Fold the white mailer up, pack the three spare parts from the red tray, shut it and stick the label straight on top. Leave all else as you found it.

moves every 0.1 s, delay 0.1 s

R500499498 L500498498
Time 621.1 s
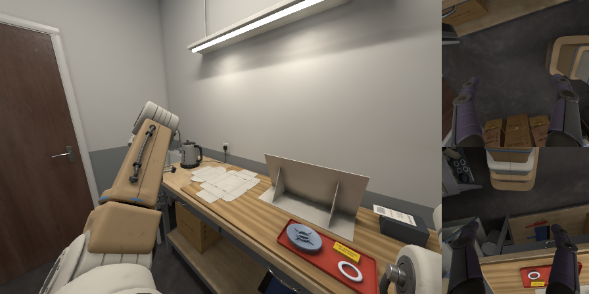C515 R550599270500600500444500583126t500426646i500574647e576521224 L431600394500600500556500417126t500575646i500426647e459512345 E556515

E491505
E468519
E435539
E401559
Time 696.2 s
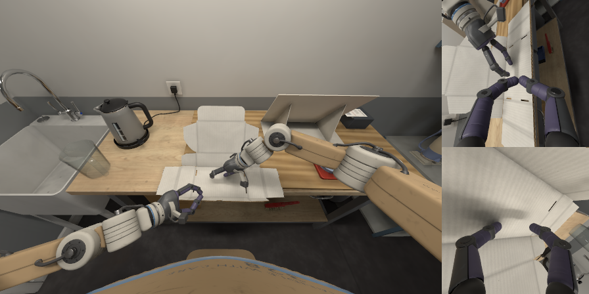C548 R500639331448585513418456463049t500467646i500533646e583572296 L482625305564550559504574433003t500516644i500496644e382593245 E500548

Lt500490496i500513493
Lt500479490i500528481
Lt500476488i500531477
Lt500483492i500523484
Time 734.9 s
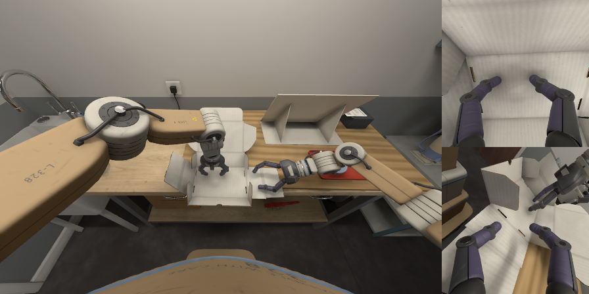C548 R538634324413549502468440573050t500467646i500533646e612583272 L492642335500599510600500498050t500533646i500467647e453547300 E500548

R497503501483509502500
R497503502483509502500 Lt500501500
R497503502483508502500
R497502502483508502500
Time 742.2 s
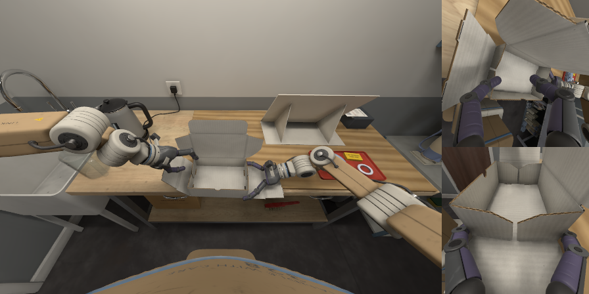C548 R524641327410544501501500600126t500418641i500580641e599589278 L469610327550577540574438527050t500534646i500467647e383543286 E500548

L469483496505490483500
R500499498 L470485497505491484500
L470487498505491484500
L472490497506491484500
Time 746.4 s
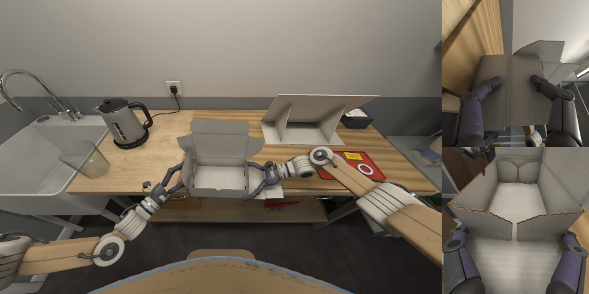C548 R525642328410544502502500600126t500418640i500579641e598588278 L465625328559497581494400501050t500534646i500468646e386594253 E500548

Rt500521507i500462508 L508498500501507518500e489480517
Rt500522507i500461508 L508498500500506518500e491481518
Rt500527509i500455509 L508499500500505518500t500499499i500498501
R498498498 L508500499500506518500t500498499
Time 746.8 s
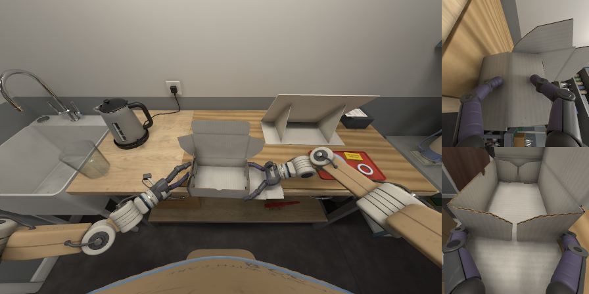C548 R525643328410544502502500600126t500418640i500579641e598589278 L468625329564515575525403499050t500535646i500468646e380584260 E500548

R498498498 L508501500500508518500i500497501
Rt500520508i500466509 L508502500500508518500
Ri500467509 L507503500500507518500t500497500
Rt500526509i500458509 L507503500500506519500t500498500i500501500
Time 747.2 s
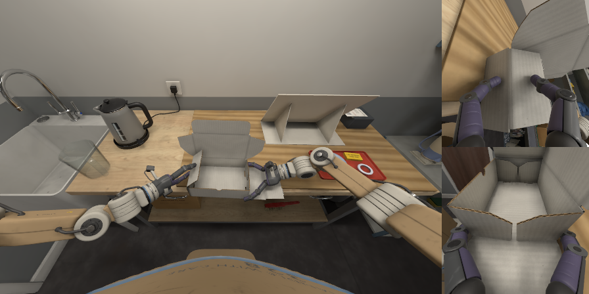C548 R525643328410544502502500600126t500417640i500579641e598589278 L471626329565532569549413494053t500535646i500465647e378578265 E500548

Rt500528509i500456509 L507504499501504519500t500495500i500509499
Ri500455509 L506503499502503520500t500493499i500512498
R499499498 L506503499502502520500t500500501i500499500
L506503499503502519500t500501500
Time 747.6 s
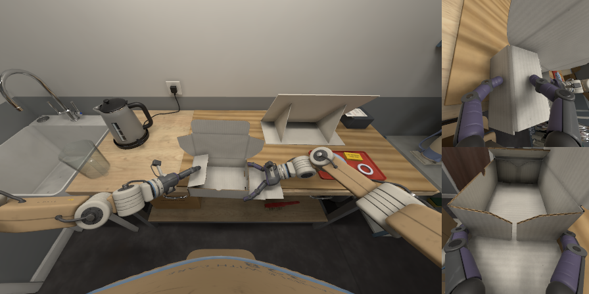C548 R525643328410544502502500600126t500417640i500579642e598589278 L473628329557548567571431489045t500532646i500470646e380575270 E500548

L506504499503501519500i500496500
L506504498502501519500i500498500e517498519
L506504498502501519500e519498520
R499499499 L505505498503500519500e522498522
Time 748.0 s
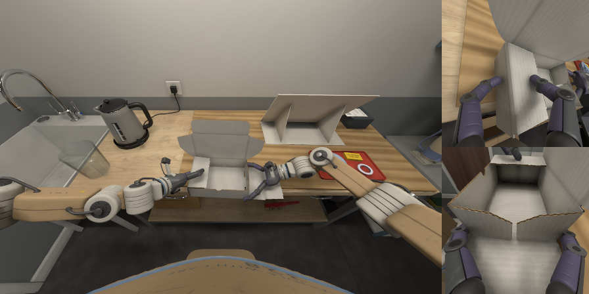C548 R525643328410544502502500600126t500417640i500579642e598589278 L475631329543559568587453485050t500534646i500467646e386575277 E500548

L505506498503500520500e526495525
L504505498503500520500e528492526
L503505498503499518500e527498519
R499499498 L502503498502499511500e518503509
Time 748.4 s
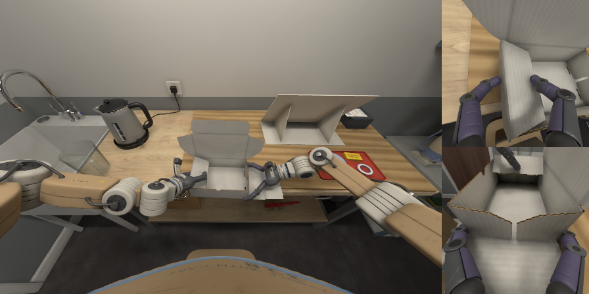C548 R525643328410544501502500600126t500417640i500579642e598588279 L476633329528565571596477484051t500534646i500467646e394573285 E500548

hold
L499501498500500501500i500501500
hold
Lt500499501
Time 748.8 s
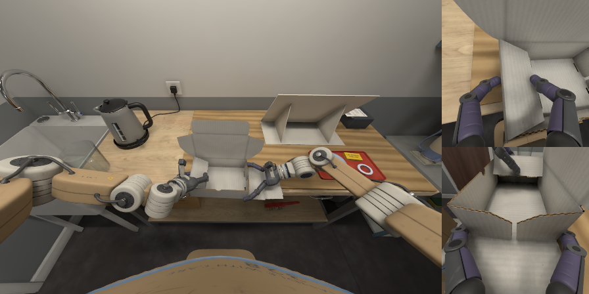C548 R525643328410544501502500600126t500417640i500579642e598588278 L476633329523566572597484484051t500534646i500466646e398573288 E500548

Lt500500501i500505500
L498502499
L497503499t500494499i500506499e500495503
L496504498500500501500t500482495i500521494e502495504
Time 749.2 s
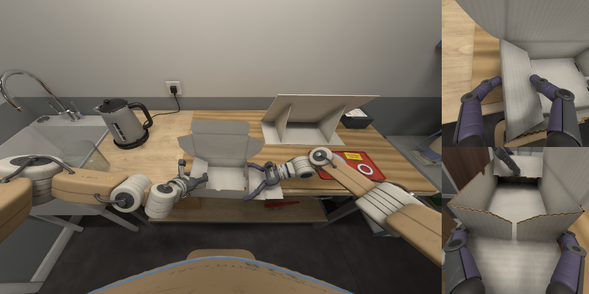C548 R525643328410544501502500600126t500417640i500579642e598588278 L475634329523566572597484484048t500534647i500469647e398573288 E500548

L496504498500500505500t500471490i500534486e505502502
L496505497501499508500t500472489i500537483
L498505496501498508500t500478491i500538482
L500504496501499507500t500485495i500534484
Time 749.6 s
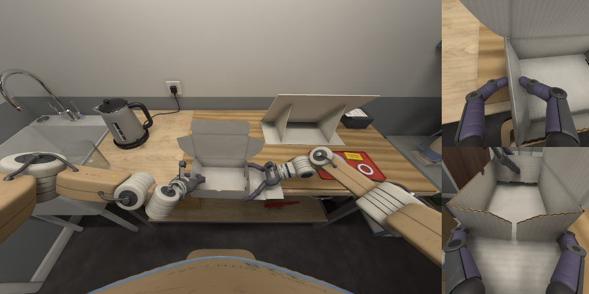C548 R525643327410544501501500600126t500417640i500579642e598588278 L473636329515567573599494486013t500513640i500483642e401574288 E500548

R498499499 L499504496500500506500
L498505497500499505500t500485494
L497506497500499505500t500484493
L497505497500499505500
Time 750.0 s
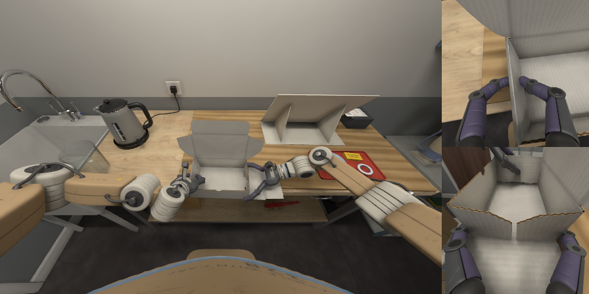C548 R524643327410544501501500600126t500417640i500579642e597588279 L472636329509566574599502487010t500513642i500486643e402579286 E500548

L496505497500499506500
L496505497500500505500t500483492
L497505497500500504500e507507498
Le506506498
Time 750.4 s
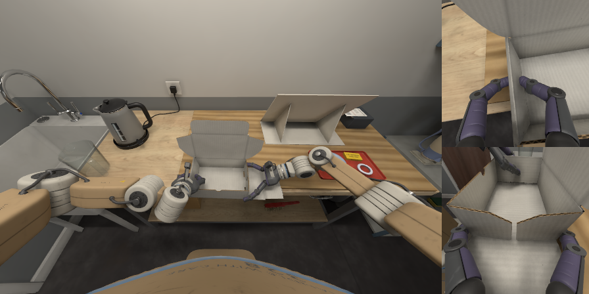C548 R524643327410544501501501600126t500417640i500579642e597588279 L471636329504566575599508487009t500513642i500487643e404582285 E500548

hold
hold
Rt500521508i500467509
Rt500507503i500489504
Rt500499499i500501499
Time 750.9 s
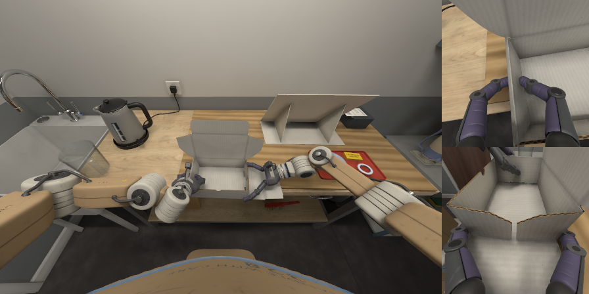C548 R524643327410544501501501600126t500416640i500579642e597588279 L471636329504566575599509488009t500513642i500487643e405583284 E500548

Rt500497498i500503498
Rt500496497i500505497 L497504497
Rt500490492i500513493
Rt500492494i500513493
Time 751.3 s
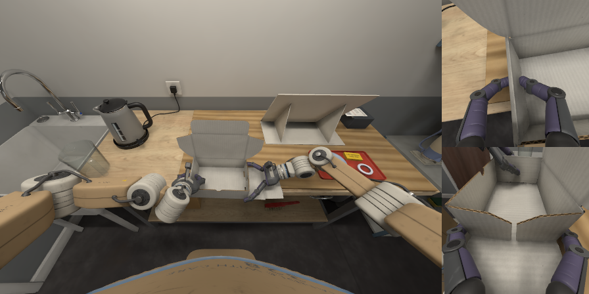C548 R524643328410544501501500600126t500412637i500584639e597588279 L471636329503566575599509488008t500513642i500488643e405583284 E500548

Rt500496497i500506496
hold
Rt500501501i500499500
R500498498
R506495498
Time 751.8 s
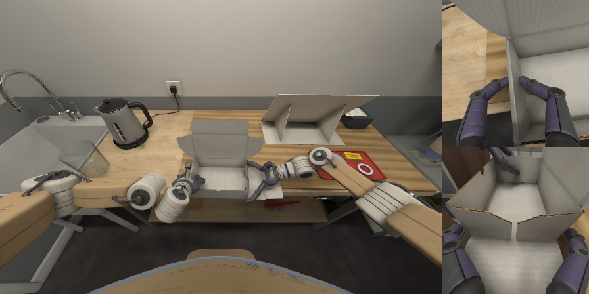C548 R524643327410544501501500600126t500406633i500592635e597589278 L471636329503566575599509488008t500513642i500488643e405583284 E500548

R513492498
R519489499
R521487498
R522486498
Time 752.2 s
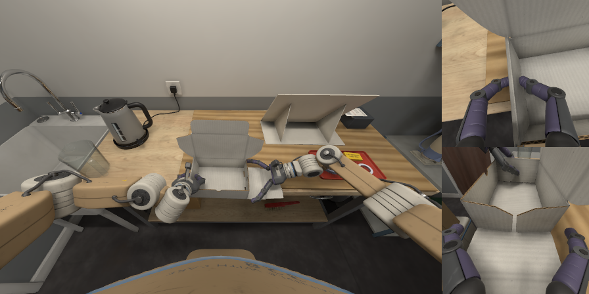C548 R531640328410544502502500600126t500406633i500592635e601587277 L471636329503566575599509488008t500513642i500488643e405583284 E500548

R520487498e514488501
R512491498
R504496498
hold
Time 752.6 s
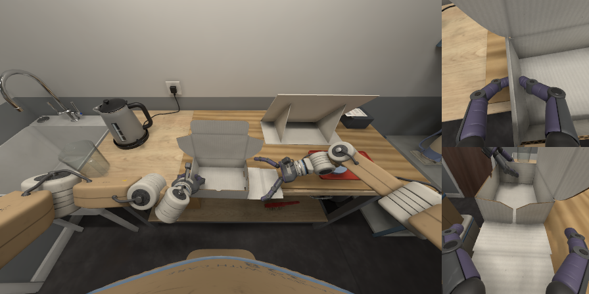C548 R538636327410544502502500600126t500406633i500592635e607584276 L471636329503566575599509488008t500513642i500488643e405583285 E500548

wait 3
R498498498
R497498498
hold
hold
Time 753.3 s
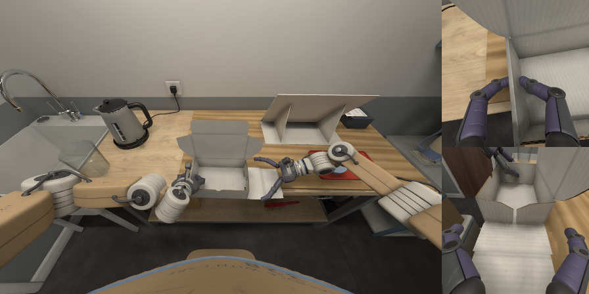C548 R538636327410544501501500600126t500406633i500592635e607584276 L471636329503566575599509488008t500513642i500488643e405583284 E500548

hold
R498484484507497499500t500504503i500495504
R497469470515494498500
R498464464518494498500t500504503
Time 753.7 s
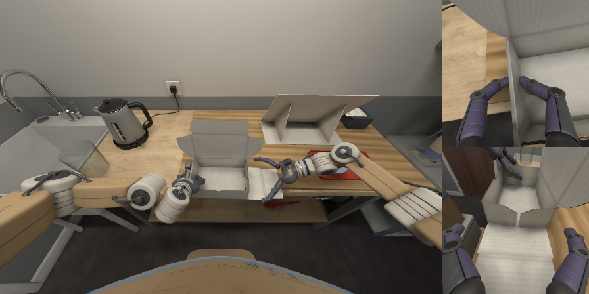C548 R537632323411545502498493600126t500408634i500590636e609585273 L471636329503566575599509488008t500513642i500488643e405583284 E500548

R496467468517494499500t500503503i500495504
R494469472518493499500i500495503
R493473476517492499500t500504503i500495504
R493476479517492499500t500505503i500495503
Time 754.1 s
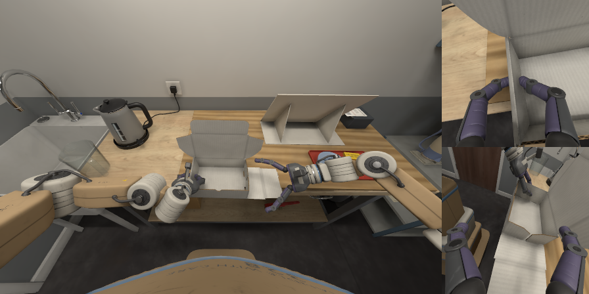C548 R536618310412547506487465593126t500413638i500584641e622585257 L471636329503566575599509488008t500513642i500488643e405583285 E500548

R492478481518493499500t500505503i500495503
R490481483518493499500t500504503i500494503
R489483486517493499500t500503502i500495503
R489485489517493499500t500503502i500496502
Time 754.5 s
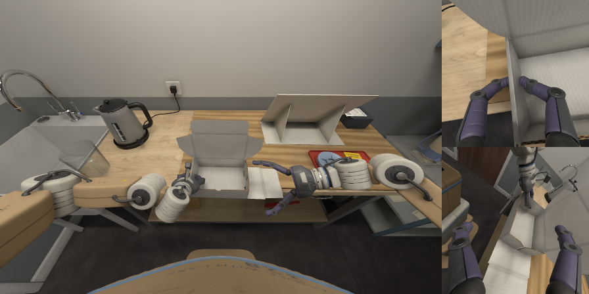C548 R532610303412547509477442578126t500418642i500578644e625583253 L471636329503566575599509488008t500513642i500488643e405583285 E500548

R489488492517493499500t500504502i500496502
R488491494518493498500t500504502i500496501
R487493497517493498500t500504502
R486494499517493498500t500504503i500493501
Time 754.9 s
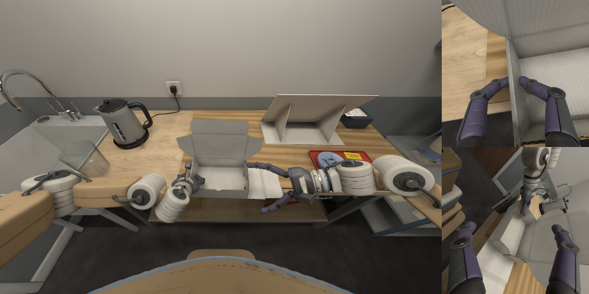C548 R528607301412546512469427561126t500422644i500573646e625583253 L471636329503566575599509488008t500513642i500488643e405583285 E500548

R485496501517493499500t500505502
R485497502517493499500t500505501i500494500
R485499504518494498500t500505500i500495500
R484500505518494498500t500504500i500496500
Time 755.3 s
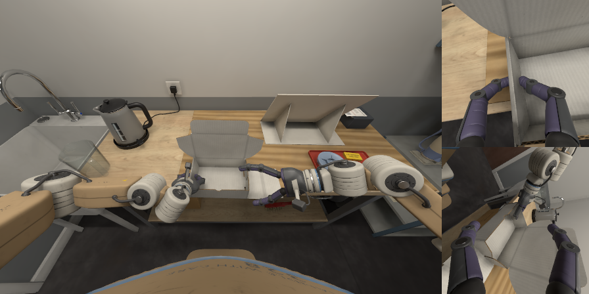C548 R522605302412545514463415537121t500428646i500566647e622586255 L471636329503566575599509488008t500513642i500488643e405583285 E500548

R483501506518493498500t500504500i500495500
R484503508517493498500t500504500i500496500
R483504509517494498500t500504500i500496500
R483504510517494498500t500504500i500496500
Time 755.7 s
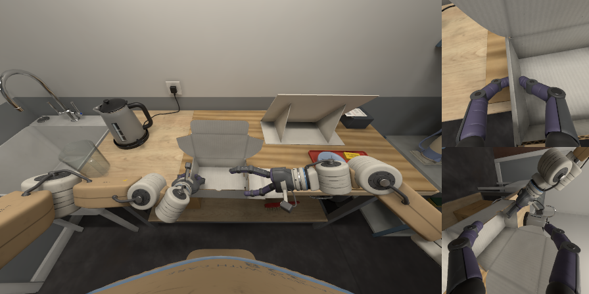C548 R516607306411543517458410509110t500434646i500561647e617589258 L471636329503566575599509488008t500513642i500488643e405583285 E500548

R483505511517494498500t500504500i500495500
R482506512518493498500t500503500i500495500
R482507512518494498500t500503500i500495500
R482507513518494498500t500503500i500495500
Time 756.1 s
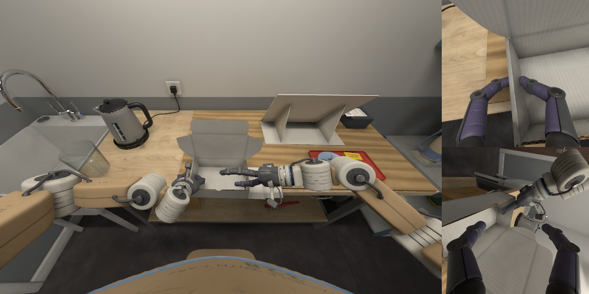C548 R508610311410540519456412481100t500439646i500555647e610593262 L471636329503566575599509488008t500513642i500488643e405583285 E500548

R482507513517494498500t500504500i500495500
R482507514517494498500t500504500i500495500
R482507514518493498500t500504500i500495500
R482507513518493498500t500504500i500495500
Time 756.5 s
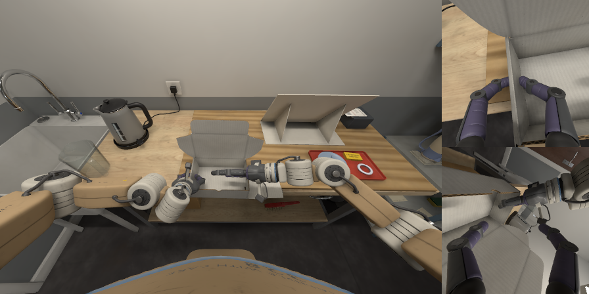C548 R500614318409537520458423452088t500444646i500549647e602596266 L471636329503566575599509488008t500513642i500488643e405583285 E500548

R482507513518494498500t500504500i500495500
R482508513517494498500t500504500i500495500
R482507513517494498500t500504500i500495500
R483506513517494498500t500504500i500495500
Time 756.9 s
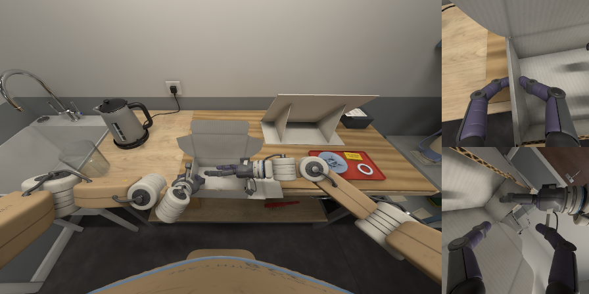C548 R493617324408534520462437432079t500449646i500544647e597596270 L471636329503566575599509488008t500513642i500488643e405583285 E500548

R483505512518494498500t500504500i500495500
R483505510518494498500t500504500i500495500
R483504509518494498500t500504500i500495500
R484503509517494498500t500504500i500495500
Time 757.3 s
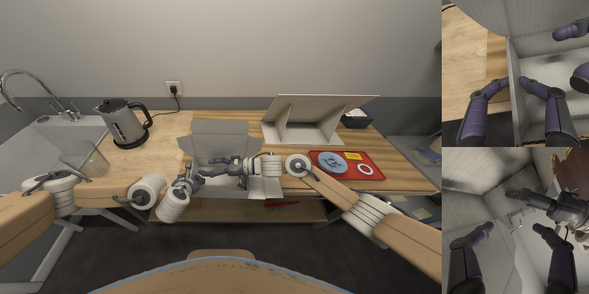C548 R485620329407531520469461413067t500454646i500538647e589595276 L471636329503566575599509488008t500513642i500488643e405583284 E500548

R484502508517494498500t500504500i500495500
R484501507518493498500t500504500i500495500
R485501505518493498500t500505500i500495500
R486499504517494498500t500505500i500495500
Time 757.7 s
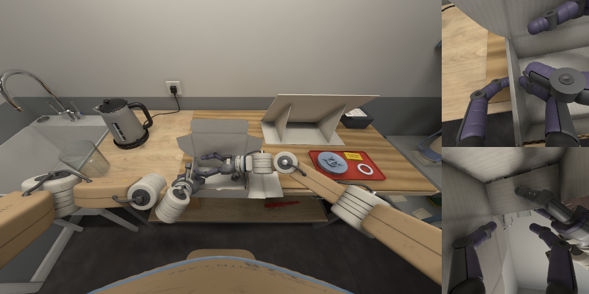C548 R480621333406529518476483404057t500459646i500533647e585593279 L471636329503566575599509488007t500512642i500488643e405583285 E500548

R487500503514495498500t500505500i500495500
R488504502509497499500t500505500i500495500 Lt500480491i500530483
R491509500t500506500i500495500
R495506500t500506500i500495500
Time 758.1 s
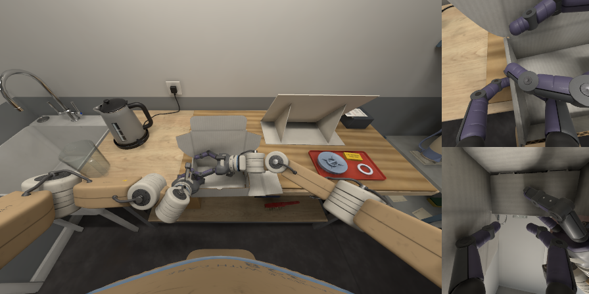C548 R474623334405527518482501402044t500466646i500527647e580592282 L471636329503566575599509488007t500512642i500489643e405583285 E500548

Rt500506500i500495500
Rt500506500i500495500
Rt500506500i500495500
Rt500506500i500495500
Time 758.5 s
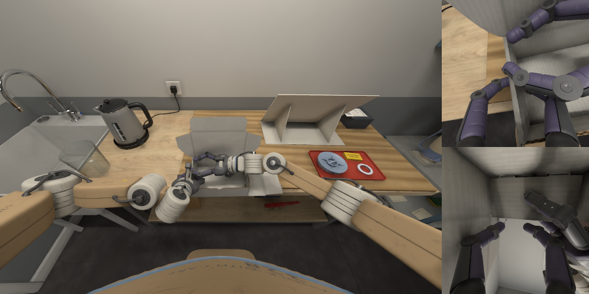C548 R474624334405527518482500402029t500475646i500520647e578592282 L471636329503566575599509488007t500512642i500488643e405583285 E500548

R499499498t500506500i500495500
Rt500506500i500495500
Rt500506500i500495500
Rt500506500i500495500
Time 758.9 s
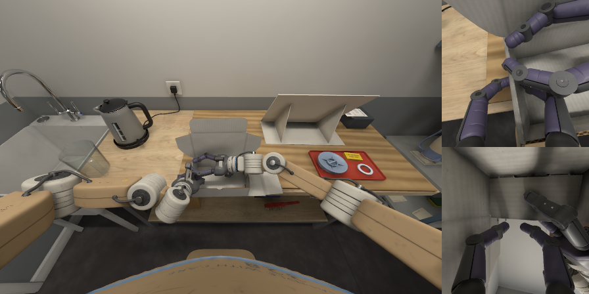C548 R474624334405527517482500402017t500482646i500515647e578592282 L471636329503566575599509488007t500512642i500488643e405583284 E500548

Rt500506500i500495500
Rt500506500i500495500
Rt500506500i500495500
R500499499t500506500i500494500 Li500529484
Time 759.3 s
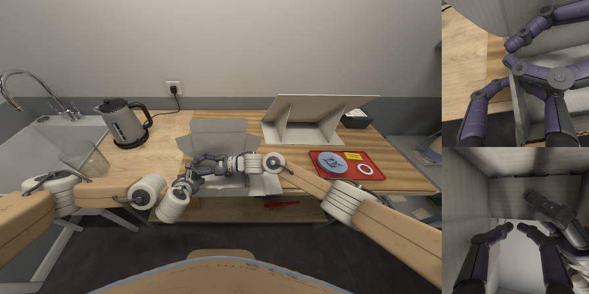C548 R474624334405527517482500402004t500489647i500510647e578592282 L471636329503566575599509488007t500512642i500488643e405583284 E500548

R500502499t500502499i500497499 L499504497t500486494i500523489
R500505499t500506498i500492497 L499506497t500489496i500518492
R500506499t500510495i500486493 L499507498t500491497i500515494
R500505499t500511495i500485493 L499507498t500493498i500514495
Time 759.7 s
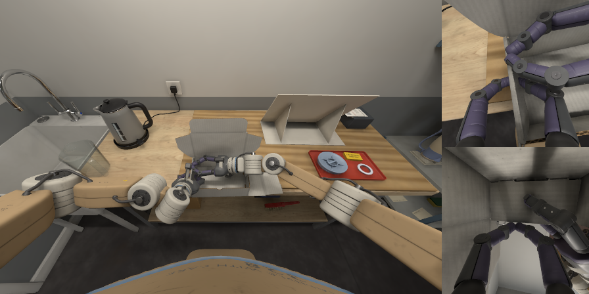C548 R474626334405527517482500402000t500493646i500506646e578592282 L471637329503566575599509488007t500512642i500488643e405583285 E500548

R501508498t500504499i500495498 L499508498t500494498i500512495
R501510498t500506497i500491496 Lt500495498i500511496
R501513498t500510496i500485493 L500504499t500493498
R501515498t500511495i500484492 Lt500495499i500511497
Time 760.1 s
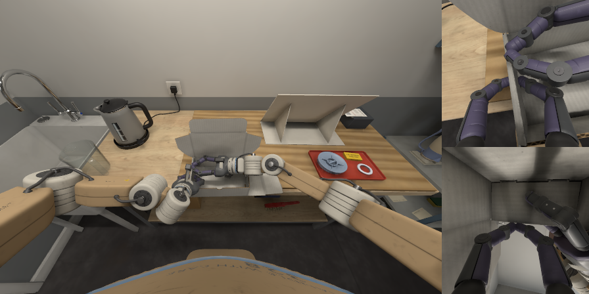C548 R474626335405525518482501402000t500494646i500506646e577592283 L471639329503566575599510488005t500510643i500489643e406582287 E500548

hold
Lt500495499
R501513497 Lt500495498
hold
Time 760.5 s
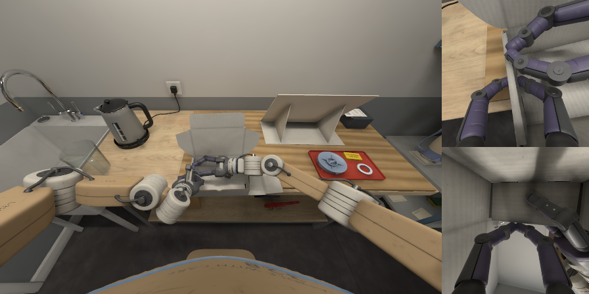C548 R474627335405524518482501402000t500494646i500506646e576592283 L471639329503566575599510488005t500510644i500489644e406582287 E500548

hold
hold
R501514497
R501515497
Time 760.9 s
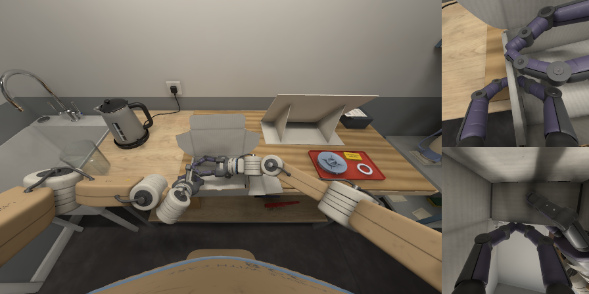C548 R474627335405524518482501402000t500494646i500506646e576592283 L471639329503566575599510488005t500510643i500488644e406582287 E500548

hold
hold
hold
hold
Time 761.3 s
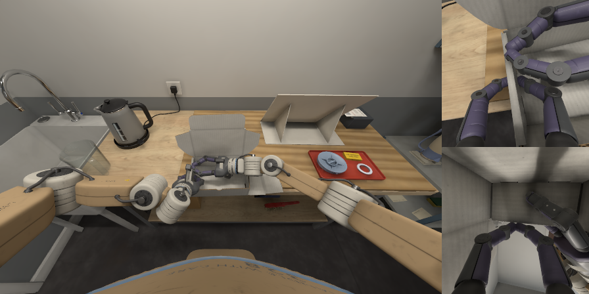C548 R474627335405524518482502402000t500494646i500506646e576592283 L471639329503566575599510488005t500510643i500488644e406582287 E500548

hold
R502508497t500517491i500474485 L501500499t500498499i500506498
R502502497t500525484i500463474 L501499499t500499500i500501500
R502495497t500526483i500462472 Lt500502500i500498500
R503488497 Lt500504500i500496500
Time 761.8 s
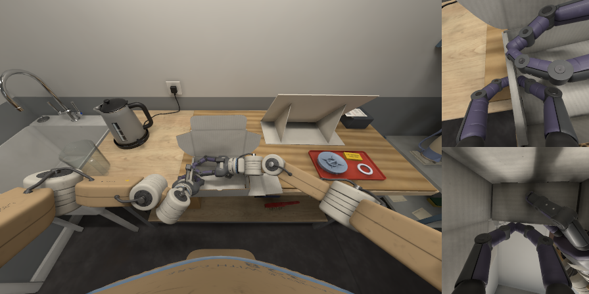C548 R474626335405526518482500402000t500495645i500505646e577592282 L471639329503567575599510487007t500511644i500488644e406582286 E500548

R511480497t500526483 Lt500513501i500488501
R520478497 Lt500517502i500484502
R527481497 Lt500513502i500488502
R528487497
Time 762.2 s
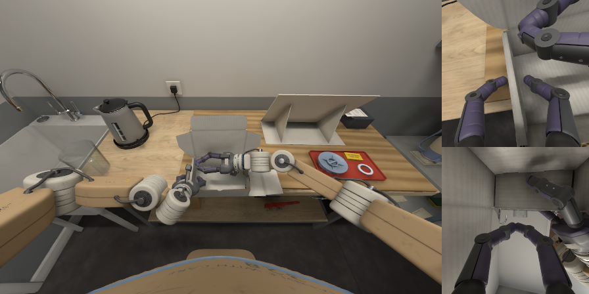C548 R480619334406528518482500402000t500495645i500505646e584591281 L471639328503567575599509487034t500526645i500475646e406582286 E500548

R518494498
R506498499t500521488i500470480
Rt500514492i500478487 Li500499500
Rt500507495i500487493
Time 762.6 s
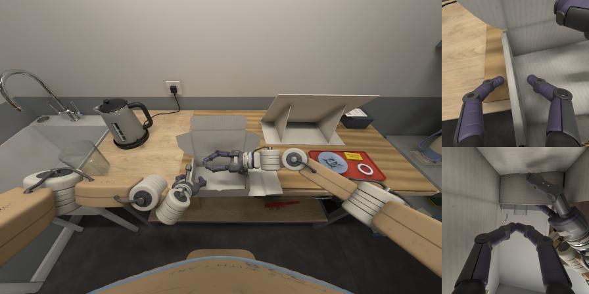C548 R486617333405527517482500402000t500495645i500505646e591590280 L471639328503567575599509488041t500529646i500472646e406582286 E500548

Rt500500499i500497499
Rt500500499i500499499
R501499498
R502499499
hold
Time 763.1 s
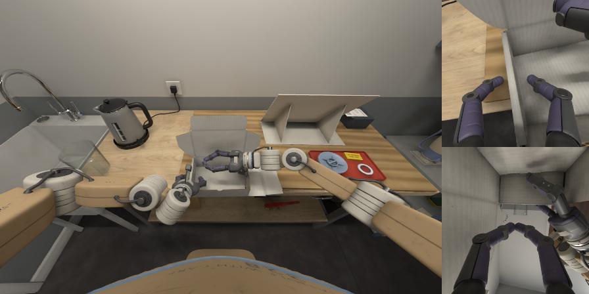C548 R487617333405527517482500402000t500492645i500506646e591590280 L471639328503567575599509488041t500529646i500471646e406582286 E500548

hold
hold
hold
Le504502500
hold
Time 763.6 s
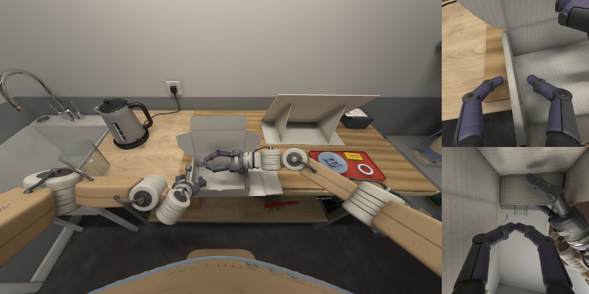C548 R487617333405527517482500402000t500492645i500506646e591590280 L471639328503567575599509487041t500529646i500471646e406582286 E500548

Le509502501
L500499498t500499500i500501500
R500496495500502500500t500498500i500501500 L501489501502502498500t500495500i500505500e504491508
R501492489501506500500t500487501i500514501 L500475505506504495500
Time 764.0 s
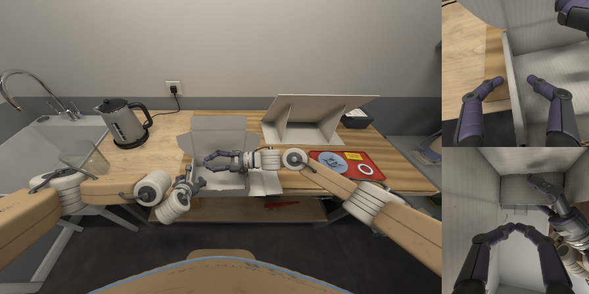C548 R487617333406527518481500402000t500492645i500506646e591591279 L472637328505565575599508486038t500528646i500472646e409581287 E500548

R504489485502510500500t500476501i500526501 L499468506507503490500t500495500i500505500
R506489484501511501500t500476501i500526501 L499470506505499485500t500495500i500504500
R507491484501510501500t500485500 L498473508501496484500t500495500i500504500
R509493486502510501500 L500478509495494486500t500495500i500504500
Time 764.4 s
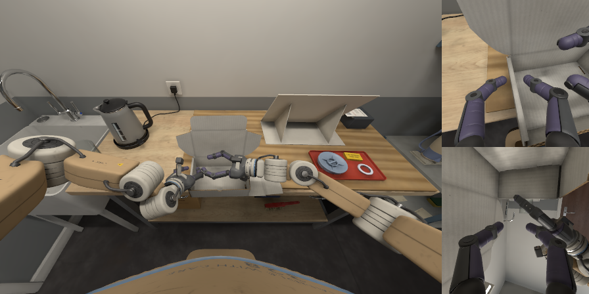C548 R489613328409527531468501405045t500468646i500530647e596595272 L471626332516558580599493485027t500522646i500477646e407565295 E500548

R511495486502510501500t500499500i500502500 L502481510491493486500t500495500i500504500e482524482
R512497486501510501500 L501485510490492487500t500495500i500504500e496524487
R515499487501511501500t500501500 L502487509490491488500t500495500i500504500e508512497
R517500487502510501500 L504490506489491489500t500495500i500504500e511496506
